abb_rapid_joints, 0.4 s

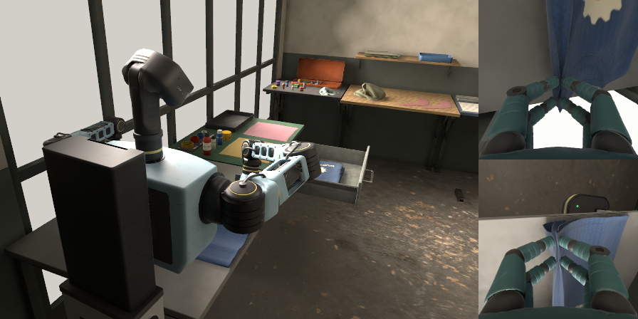R joints 95 15 -109 74 -68 85 49, 468 -53 818, -27 -3 -96, -96 -9 28, 2, tips 18 -11 128, 19 7 128, -19 10 129, -19 -9 128. L joints 52 69 -48 67 76 -106 -2, 415 545 817, -27 -3 -96, -96 -9 27, 1, tips 18 11 128, 19 -6 127, -19 -9 128, -19 9 128. Torso joints 605. Base. Camera -551 -536 1512, 82 41 -40, 46 -89 3
T_ROB_R: MoveAbsJ [94.8,14.7,-108.7,73.6,-68.0,84.8,49.4], vmax, fine, tool0;
T_ROB_R: g_MoveTo 2.0;
T_ROB_R: Set_thumb [18.3,-11.0,127.6];
T_ROB_R: Set_index [18.6,7.2,127.8];
T_ROB_R: Set_middle [-18.6,9.8,128.7];
T_ROB_R: Set_ring [-18.6,-9.1,127.8];
T_ROB_L: MoveAbsJ [51.9,69.4,-48.1,67.1,76.0,-105.8,-2.0], vmax, fine, tool0;
T_ROB_L: g_MoveTo 0.5;
T_ROB_L: Set_thumb [18.3,11.0,128.2];
T_ROB_L: Set_index [18.6,-5.7,126.6];
T_ROB_L: Set_middle [-18.6,-8.6,128.2];
T_ROB_L: Set_ring [-18.6,8.7,128.4];
Set_torso [605.1];
Set_base [0.0,0.0,0.0];

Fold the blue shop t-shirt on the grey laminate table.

T_ROB_R: MoveAbsJ [90.9,10.5,-109.2,63.8,-68.5,84.8,44.2], vmax, fine, tool0;
T_ROB_R: g_MoveTo 0.0;
T_ROB_R: Set_thumb [18.3,10.5,115.7];
T_ROB_R: Set_index [18.6,-23.9,104.9];
T_ROB_R: Set_middle [-18.6,-24.5,103.4];
T_ROB_R: Set_ring [-18.6,23.1,104.8];
T_ROB_L: MoveAbsJ [54.9,62.2,-49.9,57.0,71.0,-104.4,-5.7], vmax, fine, tool0;
T_ROB_L: g_MoveTo 0.0;
T_ROB_L: Set_thumb [18.2,-11.3,115.7];
T_ROB_L: Set_index [18.6,24.0,104.7];
T_ROB_L: Set_middle [-18.6,23.8,103.9];
T_ROB_L: Set_ring [-18.6,-25.2,103.6];
Set_base [-0.2,0.0,0.0];
